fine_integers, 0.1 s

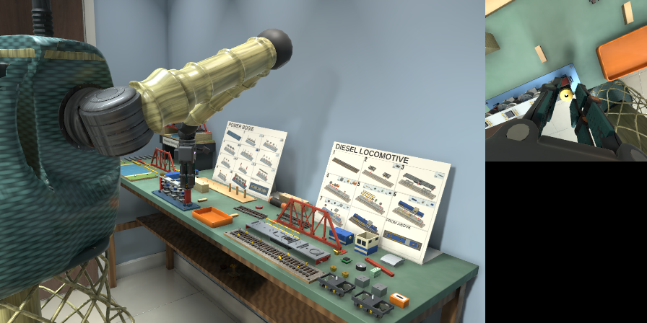R 624 65 105, 0 0 -100, -85 -52 0, 26. Base. Camera -486 -907 529, 82 53 -22, 55 -84 3
62431,6527,10519,-27359,15401,-67,2649,0,0,0

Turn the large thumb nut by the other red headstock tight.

62449,6505,10499,-30073,8980,-54,2652,-3,-1,2
